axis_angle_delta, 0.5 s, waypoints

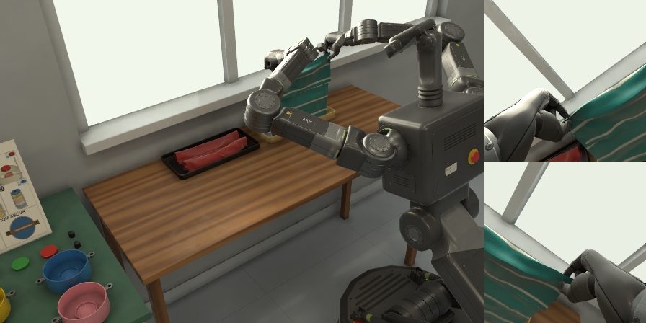R 630 -126 272, 41 0 -91, 91 0 41, 0, tips 15 41 123, 16 55 124, 7 45 63, -11 43 56, -22 42 51. L 630 132 272, 41 0 -91, -91 -1 -41, 0, tips 16 -40 123, 16 -55 124, 7 -45 63, -10 -43 56, -22 -42 51. Base. Camera -628 1077 937, 71 -44 -55, -56 -83 -6

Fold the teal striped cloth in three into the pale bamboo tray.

right position: 2.1 0.0 -1.0; gripper: 0.0; thumb: 0.1 0.9 -0.3; index: 0.1 -1.0 -0.4; middle: 0.0 0.0 0.0; ring: 0.0 0.0 0.0; little: 0.1 0.0 0.1
left position: 2.1 0.0 -1.0; rotation: -0.12 -0.63 -0.77 0.1; gripper: 0.0; thumb: 0.1 -0.9 -0.3; index: 0.1 0.7 -0.3; middle: 0.0 0.0 0.0; ring: 0.0 0.0 0.0; little: 0.1 0.0 0.1
base: 0.0 0.0 0.0
